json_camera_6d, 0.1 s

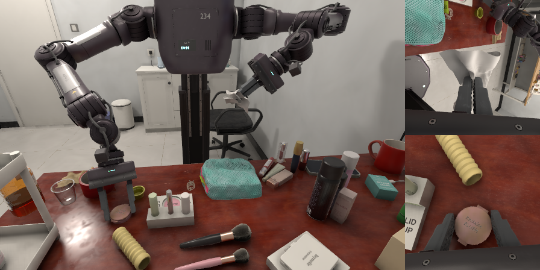R -212 197 520, 23 97 -10, -93 18 -33, 51. L 114 -123 618, -76 61 23, -64 -66 -39, 3. Base. Camera 428, -1 -89 -45
{"right": {"position": [-0.212, 0.197, 0.520], "rotation": [0.305, -0.168, -0.937, -0.925, 0.181, -0.334], "gripper": 0.051}, "left": {"position": [0.114, -0.123, 0.618], "rotation": [0.088, 0.447, -0.890, -0.644, -0.656, -0.393], "gripper": 0.003}, "base": [0.000, 0.000, 0.000]}

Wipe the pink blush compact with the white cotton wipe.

{"right": {"position": [-0.212, 0.180, 0.511], "rotation": [0.304, -0.170, -0.937, -0.925, 0.183, -0.334], "gripper": 0.041}, "left": {"position": [0.114, -0.122, 0.618], "rotation": [0.088, 0.447, -0.890, -0.644, -0.656, -0.393], "gripper": 0.006}, "base": [0.000, 0.000, 0.000]}
